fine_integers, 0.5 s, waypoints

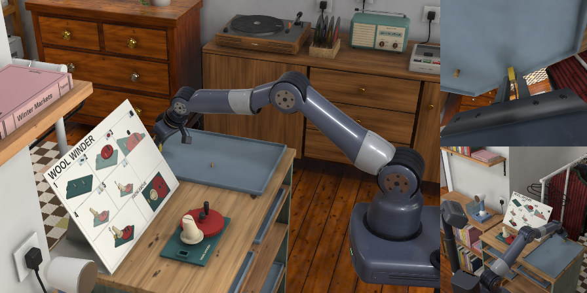R 778 -261 36, 47 -27 -84, 51 86 0, 17. Base. Camera 389 1437 1039, 10 -86 -51, -99 -11 -1
77809,-26095,3558,6763,24899,-1981,1687,0,0,0

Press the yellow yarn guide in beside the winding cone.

77740,-25979,4355,6761,24894,-1976,25,-3,-8,0
